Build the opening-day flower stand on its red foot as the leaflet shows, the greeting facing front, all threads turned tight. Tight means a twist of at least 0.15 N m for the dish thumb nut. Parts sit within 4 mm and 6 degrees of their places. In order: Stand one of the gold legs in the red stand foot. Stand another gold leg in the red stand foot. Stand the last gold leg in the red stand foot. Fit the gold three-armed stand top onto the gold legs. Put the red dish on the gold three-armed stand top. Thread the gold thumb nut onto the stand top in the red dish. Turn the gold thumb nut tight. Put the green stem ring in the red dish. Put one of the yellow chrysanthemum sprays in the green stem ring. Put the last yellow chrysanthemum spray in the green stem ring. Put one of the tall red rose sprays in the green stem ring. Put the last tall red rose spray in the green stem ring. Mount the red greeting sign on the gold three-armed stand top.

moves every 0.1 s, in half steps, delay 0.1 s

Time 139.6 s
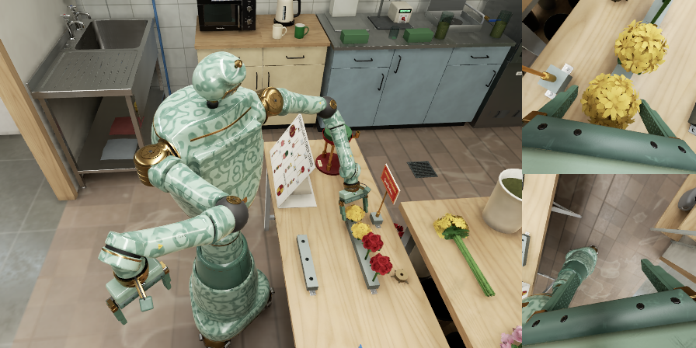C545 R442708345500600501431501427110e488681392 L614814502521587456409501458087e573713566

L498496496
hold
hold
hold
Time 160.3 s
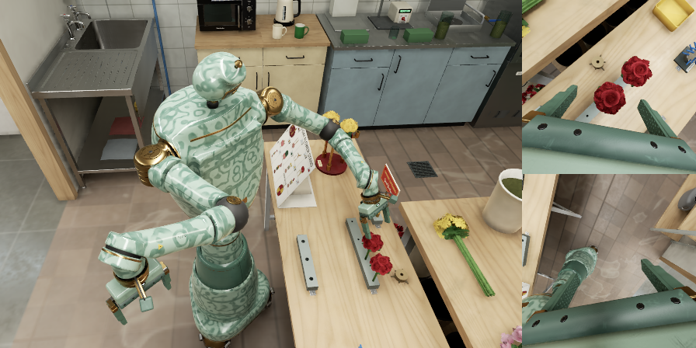C545 R442708344500600501431501427110e488681392 L621781453532587462424500435108e575728540

L499568501
L499558504
L499550504
L500530503
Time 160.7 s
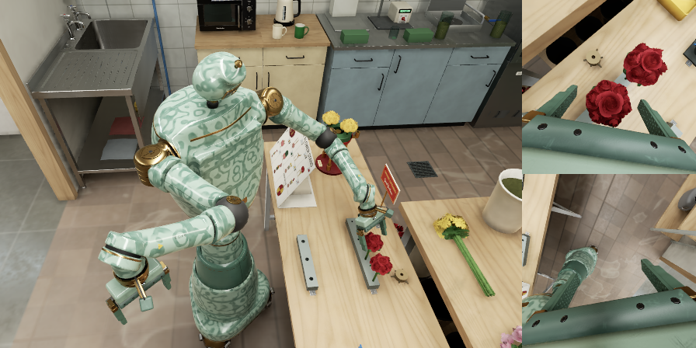C545 R442708345500600501431501427110e488681392 L621795452532587462423500436108e572733537

L500510503
hold
hold
L496496499500500500479
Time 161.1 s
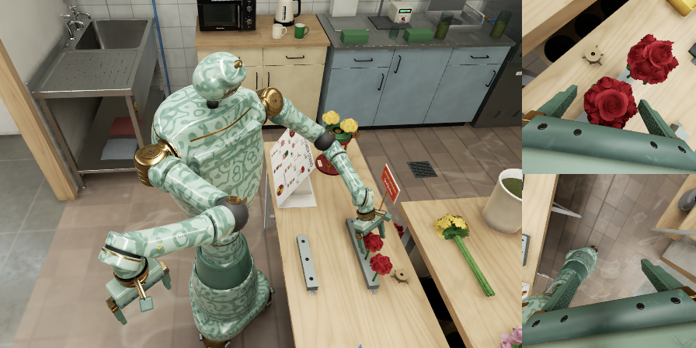C545 R442708344500600501431501427110e488681391 L621798453532587461423500436108e572733537

L494494497
L496496499
hold
hold
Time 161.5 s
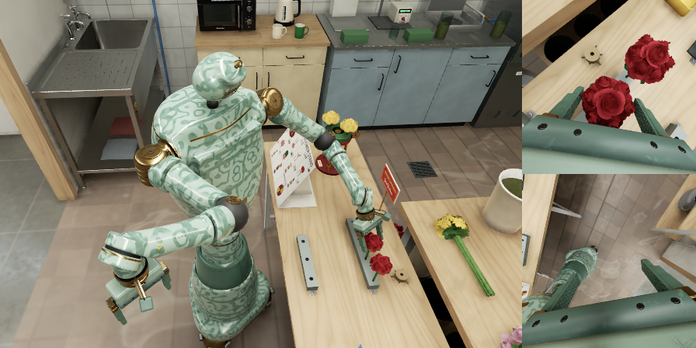C545 R442708344500600501431501427110e488681391 L620797452532587462423500436087e572733537

L500498500
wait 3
L499500501500500500497
hold
hold
L500498500500500500497
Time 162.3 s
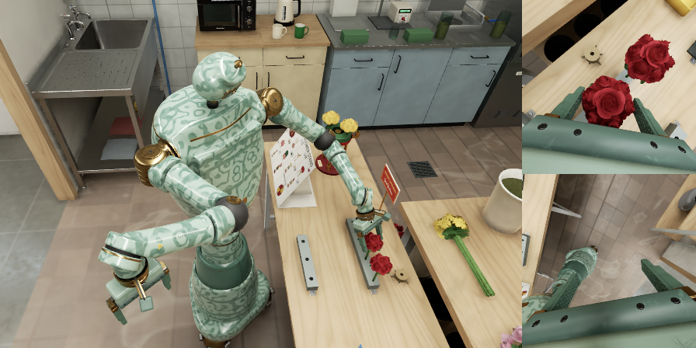C545 R442708344500600501431501427110e488681391 L620797452532587462423500436084e572733537

hold
L500498500500500500497
hold
hold
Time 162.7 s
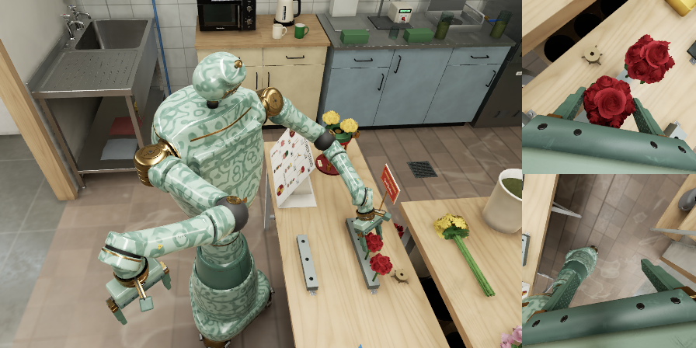C545 R442708344500600501431501427110e488681391 L620797452532587462423500436079e572733537

L500484500500500500497
L500458500
L498436511
L496422531500500500497
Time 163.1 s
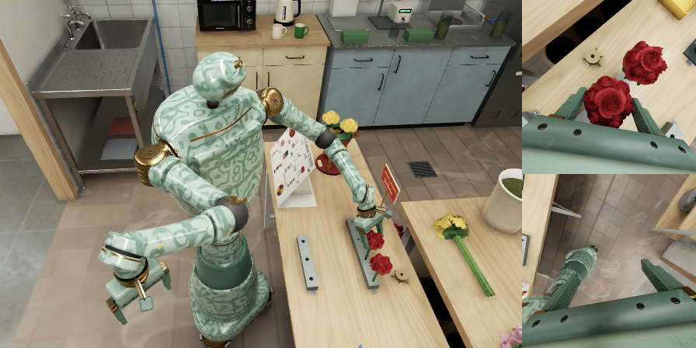C545 R442708344500600501431501427110e488681391 L620787454532587462423500436077e573731540

L496420555
L496428574
L495438587501502501497
L495446592
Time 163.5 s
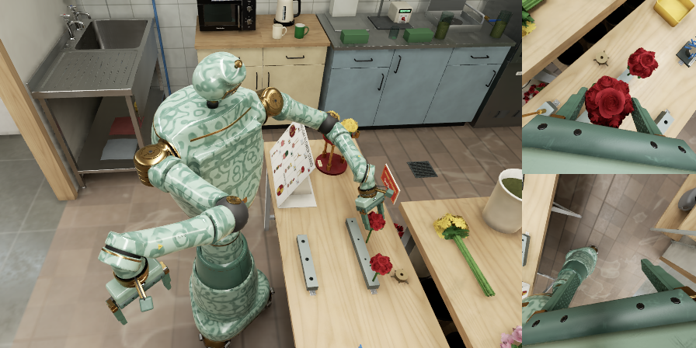C545 R442708345500600501431501427110e488681391 L619772470532587462423500436074e575720556

L495448595
L494450597499500501497
L493452598
L494454597
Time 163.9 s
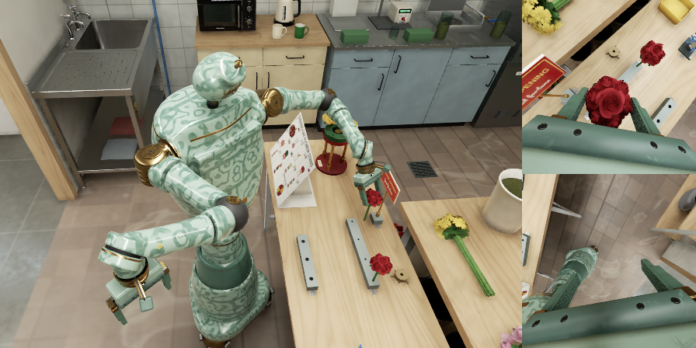C545 R442708345500600501431501427110e488681391 L619763488532587461423500437072e572701574

L496452598501502501497
L494452599
L494452599499500501500
L496450598e448392526
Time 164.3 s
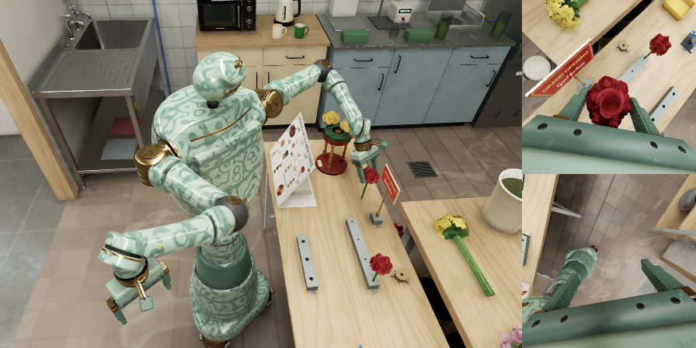C545 R442708345500600501431501427110e488681391 L618753509531587461422500437070e564674584

L496450598500500500497
L494452599
L494454599
L494454597
